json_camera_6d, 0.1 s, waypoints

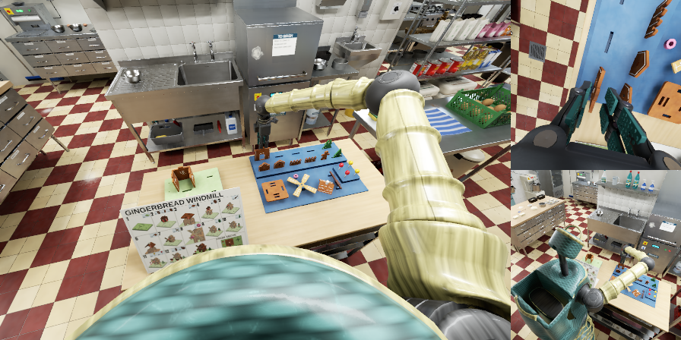R 41 -148 1007, 0 64 77, 24 75 -62, 26. Base. Head -5 50. Camera 1674, 0 -64 -77
{"arm": {"position": [0.041, -0.148, 1.007], "rotation": [0.971, -0.181, 0.155, 0.238, 0.747, -0.620], "gripper": 0.026}, "base": [0.000, 0.000, 0.000], "head": [-0.079, 0.874]}

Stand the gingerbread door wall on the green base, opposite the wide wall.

{"arm": {"position": [0.040, -0.125, 1.032], "rotation": [0.971, -0.183, 0.156, 0.240, 0.746, -0.621], "gripper": 0.026}, "base": [0.000, 0.000, 0.000], "head": [-0.070, 0.871]}
